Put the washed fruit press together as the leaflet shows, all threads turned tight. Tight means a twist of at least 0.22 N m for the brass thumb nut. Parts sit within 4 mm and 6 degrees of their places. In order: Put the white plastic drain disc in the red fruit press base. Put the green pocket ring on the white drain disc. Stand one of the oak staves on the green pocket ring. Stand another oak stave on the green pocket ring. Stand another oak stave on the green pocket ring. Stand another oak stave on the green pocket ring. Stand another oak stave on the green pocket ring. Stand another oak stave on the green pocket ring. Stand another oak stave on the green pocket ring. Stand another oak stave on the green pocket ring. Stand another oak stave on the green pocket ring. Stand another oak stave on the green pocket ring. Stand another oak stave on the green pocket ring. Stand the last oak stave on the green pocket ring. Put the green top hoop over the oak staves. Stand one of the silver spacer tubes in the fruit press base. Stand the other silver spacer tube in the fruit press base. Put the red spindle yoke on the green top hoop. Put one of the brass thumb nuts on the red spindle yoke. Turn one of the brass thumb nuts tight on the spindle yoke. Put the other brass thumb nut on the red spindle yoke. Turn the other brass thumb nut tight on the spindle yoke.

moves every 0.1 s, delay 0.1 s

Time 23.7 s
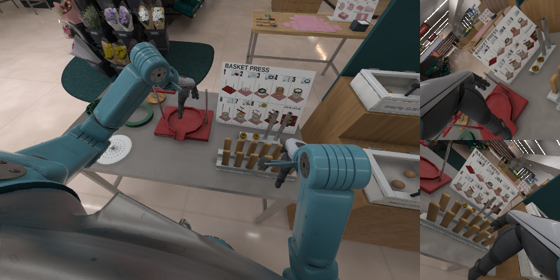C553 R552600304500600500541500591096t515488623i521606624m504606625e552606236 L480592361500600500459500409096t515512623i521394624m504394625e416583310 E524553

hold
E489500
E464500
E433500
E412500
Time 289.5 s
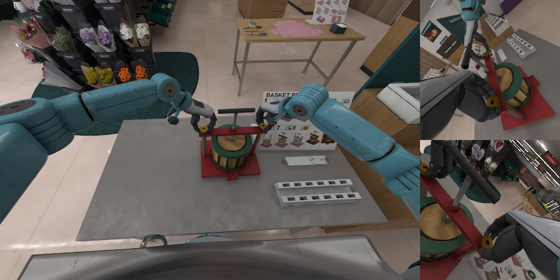C553 R552611355499600500491500600025t515526624i523566625m506567625e606577281 L493612351499600500401499483026t516473624i524433625m506432625e418555301 E497553

R499501500500543499500t500502500i500499500m500498500 L499500501500544500500t499499500i500501500m500501500
R499501500499542499500t500499500i499500500m500501500 L500501501500543499500t500500501i499500500m499500500
R500501500499527499500t500498500i500501500 L500500501500527499500t500501500i499499500m500499500
R500501499499495499500t500498500i500503500m500501500 L500500500500495500500t500502500i499499500m500498500
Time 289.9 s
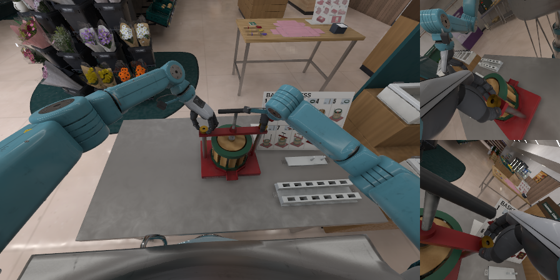C553 R552611355499600500543501590028t514525624i523567625m506569625e595582285 L493612351501600500407500537029t516475625i524431625m506431625e435555304 E497553

R500501499500469499500t500497500i500503500m500502500 L500500499500469501500t500502500i500498500m500497500e460500494
R500500499500459500500t500497500i500503500m500503500 L500500498500458500500t500503500i500497500m500497500
R500500499500457500500 L500499500500456500500m500499500
R501501500500457500500i500502500 L501500500500457499500
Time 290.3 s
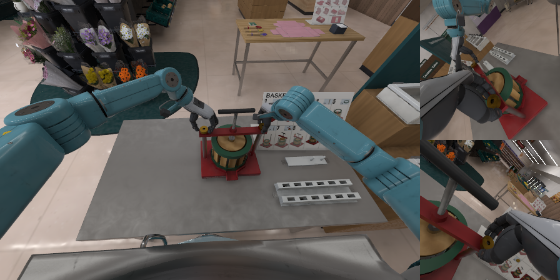C553 R552612355501600499493501600034t514522624i523570625m506572625e605578281 L493612351498600500401498486035t516478625i524428626m506428625e419555302 E497553

R501500501500457501500i500501500 L501500499500458498500t500502500e478498494
R501499500500458501500i500501500 L501499499500458499500t500501500e487506494
R501499500500457501500t501500500 L501500499500457499500
R501499501500456501500 L501499501501456500500
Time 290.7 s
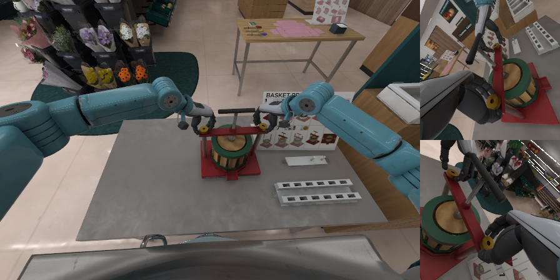C553 R552612354501600499436501577035t514521624i523571625m506572625e611572280 L493612351499600500427499431036t515479625i524427625m506428625e413555299 E497553

R500500501500454501500 L500500501500453500500
R500500501500450500500 L500499501500449500500
R500499501500447500500 L500500501501447500500
R499499500500446500500 L501500501501446500500e542509506
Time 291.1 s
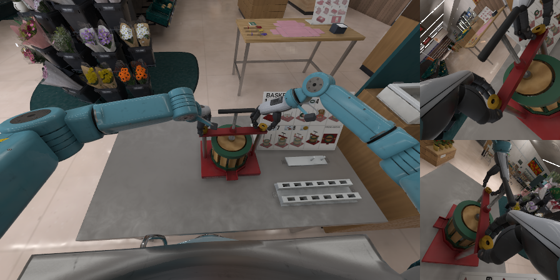C553 R552612355501600500401501517035t515521624i523572625m506572625e604569289 L493612351500600499490499400036t515479625i524427625m506428625e422560301 E497553

R499500500500445500500t500505500i500496500m500496500 L500500500500445500500t500495500i500505500m500504500
R500500500500445500500m500495500 L500500500500445501500
R500499500500455500500t500505500i500496500 L500501499500454501500t500495500i500505500m500504500
R499499500500477499500t500505499i500499500m500499499 Lt500494499i500501500m500501500
